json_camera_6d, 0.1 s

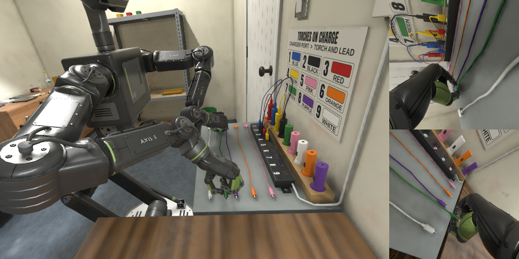R 87 183 532, 12 97 19, 99 -9 -11, 1, tips 17 35 106, 19 58 108, 6 44 66, -10 42 58, -22 41 53. L 123 3 923, 18 31 93, -98 13 14, 4, tips 14 -33 124, 16 -61 125, 7 -44 65, -10 -41 58, -22 -41 52. Base. Camera 1241, -11 -89 -44
{"right": {"position": [0.087, 0.183, 0.532], "rotation": [0.092, -0.206, 0.974, 0.989, -0.095, -0.113], "gripper": 0.001, "thumb": [0.017, 0.035, 0.106], "index": [0.019, 0.058, 0.108], "middle": [0.006, 0.044, 0.066], "ring": [-0.010, 0.042, 0.058], "little": [-0.022, 0.041, 0.053]}, "left": {"position": [0.123, 0.003, 0.923], "rotation": [0.081, 0.940, -0.332, -0.981, 0.134, 0.140], "gripper": 0.004, "thumb": [0.014, -0.033, 0.124], "index": [0.016, -0.061, 0.125], "middle": [0.007, -0.044, 0.065], "ring": [-0.010, -0.041, 0.058], "little": [-0.022, -0.041, 0.052]}, "base": [0.000, 0.000, 0.000]}

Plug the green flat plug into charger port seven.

{"right": {"position": [0.087, 0.183, 0.532], "rotation": [0.092, -0.206, 0.974, 0.989, -0.095, -0.113], "gripper": 0.000, "thumb": [0.018, 0.036, 0.105], "index": [0.019, 0.055, 0.106], "middle": [0.006, 0.044, 0.067], "ring": [-0.011, 0.043, 0.058], "little": [-0.021, 0.042, 0.052]}, "left": {"position": [0.120, -0.013, 0.911], "rotation": [0.082, 0.940, -0.332, -0.981, 0.135, 0.139], "gripper": 0.000, "thumb": [0.015, -0.038, 0.123], "index": [0.016, -0.057, 0.124], "middle": [0.007, -0.043, 0.064], "ring": [-0.010, -0.042, 0.056], "little": [-0.021, -0.041, 0.052]}, "base": [0.000, 0.000, 0.000]}
